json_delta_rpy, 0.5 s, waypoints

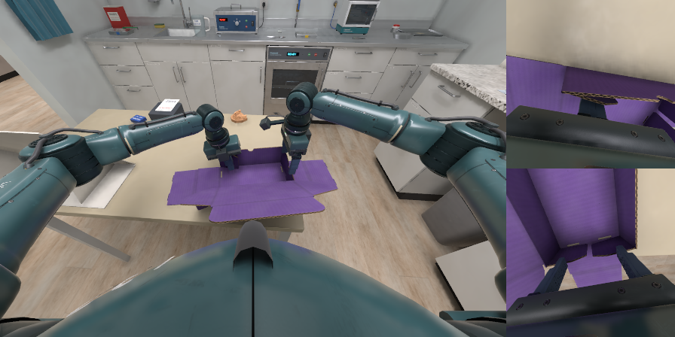R 502 -116 891, 1 0 -100, 99 11 1, 87. L 528 81 830, 3 -18 -98, 11 -98 18, 0. Base. Head 0 49. Camera 106 0 1295, 66 0 -75, 0 -100 0

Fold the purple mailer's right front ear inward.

{"right": {"position": {"x": -2.8, "y": -1.0, "z": -12.9}, "rotation": {"roll": -0.2, "pitch": 1.0, "yaw": 0.0}, "grip": 0.80}, "left": {"position": {"x": -26.4, "y": 49.7, "z": -1.4}, "rotation": {"roll": -9.0, "pitch": -1.0, "yaw": 0.2}}, "base": {"forward": 0.0, "left": -0.1, "turn_left": 0.0}, "head": {"pan": 0.1, "tilt": 0.0}}
